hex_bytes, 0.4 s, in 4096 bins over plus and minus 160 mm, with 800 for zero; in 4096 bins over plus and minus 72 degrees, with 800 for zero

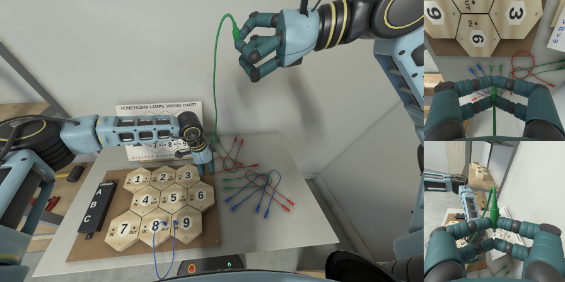R 40 92 311, -93 30 21, 12 -29 95, 5, tips 19 -10 108, 19 11 108, -19 4 107, -19 -6 107. L -12 484 295, 23 97 0, -8 2 100, 0, tips 19 4 110, 19 -7 110, -19 -9 108, -19 9 108. Base. Head -5 48. Camera 670, 0 75 67, 100 0 0

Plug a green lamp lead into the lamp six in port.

82D7B67DE800800800FFF8008008008008008008008008008008008007F37C37EA7FB800801FFF8008008008008008008008008008008008008757FB800800800
